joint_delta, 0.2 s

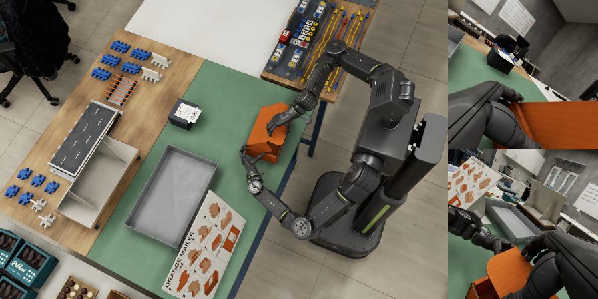R joints 70 33 -82 123 38 -59 68, 446 52 194, 4 33 -94, 83 52 21, 60, tips 13 0 104, 18 76 105, 5 71 104, -10 76 102, -23 78 91. L joints 27 43 -50 81 -28 29 156, 535 117 82, -6 -98 -17, -100 6 0, 81, tips 15 9 104, 18 -87 105, 3 -91 105, -11 -91 102, -24 -88 86. Torso joints 783. Base. Camera 213 857 1853, 23 -35 -91, -92 -39 -8

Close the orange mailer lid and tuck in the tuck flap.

R442510487497408533515501t500502500i500500500m498506501r500500500l500500500 L501496501493499504496500t492503498i500498499m500502500r500500500l500500500 B500500500
